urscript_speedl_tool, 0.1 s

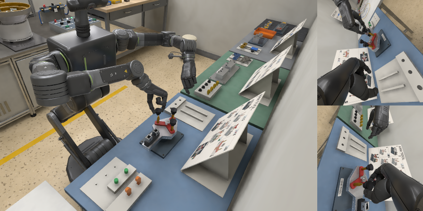R 43 599 705, 12 94 -32, 93 0 37, 12, tips 16 27 124, 15 65 125, 7 45 62, -10 43 55, -22 42 51. L 211 609 904, 39 91 -15, 36 0 93, 29, tips 15 -16 125, 15 -77 125, 7 -43 74, -10 -40 66, -22 -39 59. Base. Camera 1613, 5 63 78, 100 -7 0

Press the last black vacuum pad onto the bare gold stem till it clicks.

speedl(in_tool([0.008, 0.011, 0.015, 0.00, 0.00, 0.00]), a=5) # right
rq_move(255) # right
set_thumb([0.000, 0.000, 0.000]) # right
set_index([0.000, 0.000, 0.000]) # right
set_middle([0.000, 0.000, 0.000]) # right
set_ring([0.000, 0.000, 0.000]) # right
set_little([0.000, 0.000, 0.000]) # right
speedl(in_tool([0.001, -0.004, -0.002, 0.00, 0.00, 0.00]), a=5) # left
rq_move(176) # left
set_thumb([0.000, 0.000, 0.000]) # left
set_index([0.000, 0.000, 0.000]) # left
set_middle([0.000, 0.000, 0.000]) # left
set_ring([0.000, 0.000, 0.000]) # left
set_little([0.000, 0.000, 0.000]) # left
set_base([0.000, 0.000, 0.00])
